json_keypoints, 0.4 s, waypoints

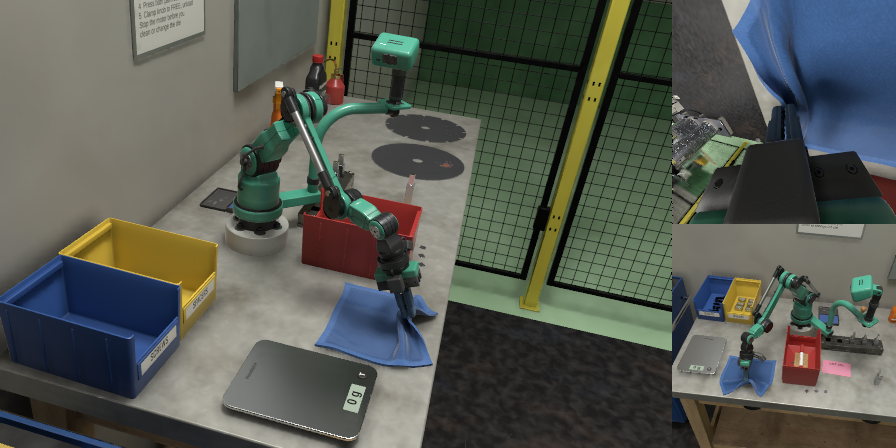R 414 126 927, 27 27 -92, -65 -66 -38, 3. Camera 1120 -511 1595, -74 48 -47, 50 86 10
{"arm": {"points": [381.6, 93.3, 1038.2, 420.9, 133.6, 931.6, 406.3, 118.7, 923.0]}}

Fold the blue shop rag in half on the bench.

{"arm": {"points": [422.1, 133.4, 1032.1, 445.5, 158.7, 916.7, 431.9, 144.6, 912.6]}}
